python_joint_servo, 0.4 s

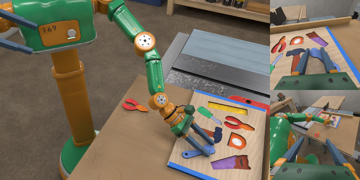R joints 71 59 -14 120 -49 90 8, 269 -86 381, 9 82 -56, 94 -26 -24, 80. L joints 66 27 -101 39 18 -45 -75, 581 369 46, 66 55 -52, 64 -77 1, 39. Torso joints 868. Camera 921 -17 768, -66 25 -71, 34 94 0
right.servo_j([1.241, 1.024, -0.249, 2.090, -0.863, 1.574, 0.145])
right.gripper.move(0.080)
left.servo_j([1.147, 0.476, -1.770, 0.683, 0.317, -0.781, -1.311])
left.gripper.move(0.039)
torso.move(0.868)

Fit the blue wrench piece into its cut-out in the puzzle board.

left.servo_j([1.147, 0.470, -1.769, 0.673, 0.321, -0.778, -1.316])
left.gripper.move(0.055)
